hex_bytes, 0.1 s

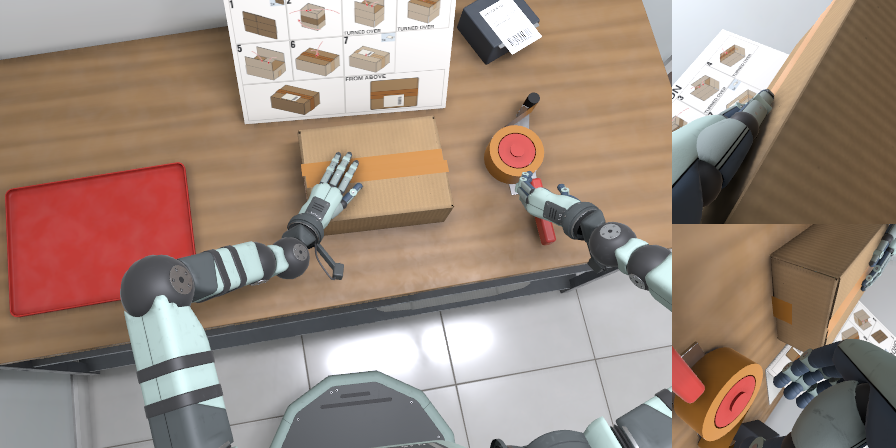R 389 1097 362, 24 62 75, -97 18 16, 45, tips 13 11 104, 18 68 105, 3 68 105, -10 69 102. L 6 1163 357, 16 91 38, -40 41 -82, 25, tips 46 -87 63, 22 -121 81, 4 -129 85, -14 -121 83. Base. Camera 1222, 1 97 26, 100 -1 0

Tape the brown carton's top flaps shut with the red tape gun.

86B7DF85C78F7646D37018008008008008008008008008008008008008038158237FB8097F8AFB8008008008008008007FF7F47FD7F97F57F2800800800
